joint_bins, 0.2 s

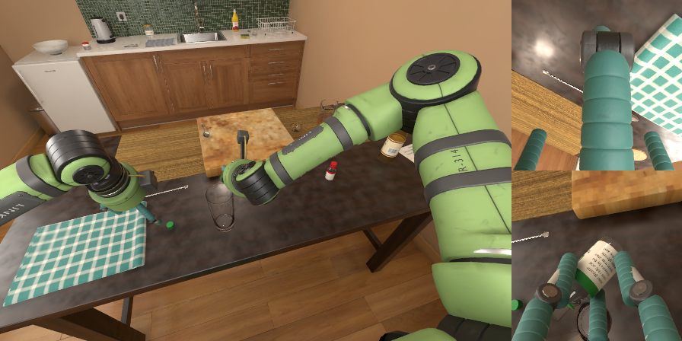R joints 112 27 -128 122 33 -63 -84, 554 -75 188, 78 10 -62, 29 -93 22, 36. L joints 79 44 -74 115 -110 91 128, 501 149 189, 33 -4 -94, -82 48 -31, 102. Torso joints 834. Camera 128 -22 607, 69 -20 -69, -27 -96 0

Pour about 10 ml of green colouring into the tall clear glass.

127 126 128 125 127 129 100 79 130 133 131 137 128 128 132 255 128
